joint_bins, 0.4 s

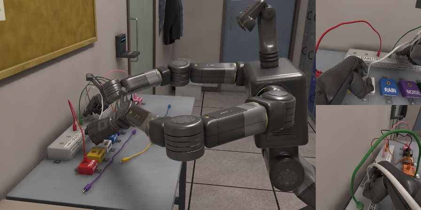R joints 101 -3 -100 43 -136 82 -31, 766 -61 890, 66 11 -74, 16 -99 0, 5, tips 17 32 106, 19 59 107, 7 43 69, -10 41 60, -21 40 55. L joints 97 44 -95 98 47 -42 109, 645 103 872, 22 -63 -74, -94 -33 0, 5, tips 17 -32 106, 19 -61 107, 7 -43 69, -10 -42 60, -22 -40 54. Torso joints 183. Base. Camera 260 1175 1376, 15 -94 -32, -99 -16 1

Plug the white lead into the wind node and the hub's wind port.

138 138 128 153 132 142 121 54 128 126 128 126 132 128 128 128 130 128 128 130 128 128 129 141 144 127 149 142 113 113 53 128 130 128 127 126 128 127 128 131 128 128 129 128 128 130 128 128 128 128
